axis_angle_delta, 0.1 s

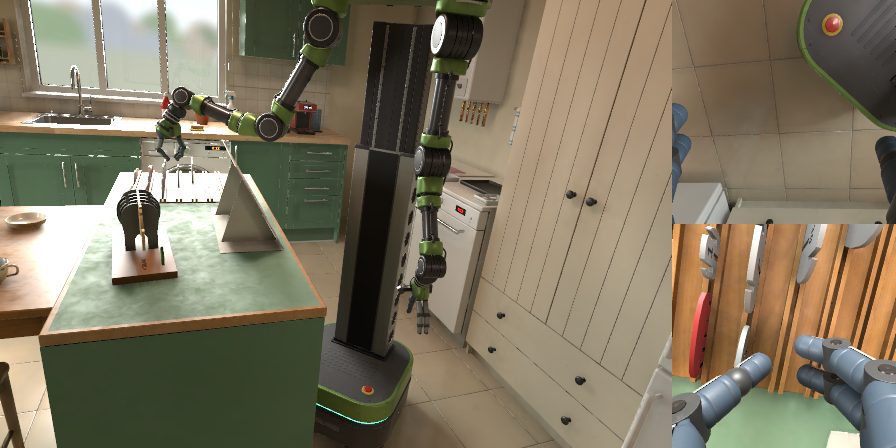R 246 -761 1043, -21 -12 -97, -87 47 13, 16, tips 0 -18 146, 12 16 147, -12 16 146. L 145 265 629, 8 5 -100, -82 -56 -10, 126, tips 0 75 145, 12 -74 147, -12 -74 147. Base. Camera 1456 514 1427, -86 -39 -34, -44 89 9

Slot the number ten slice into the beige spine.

right position: -5.5 -4.0 -0.9; rotation: -0.03 0.02 -1.00 10.8; gripper: 1.7; thumb: 0.0 0.0 0.0; index: 0.0 0.0 0.0; middle: 0.0 0.0 0.0
base: 0.0 0.0 0.0
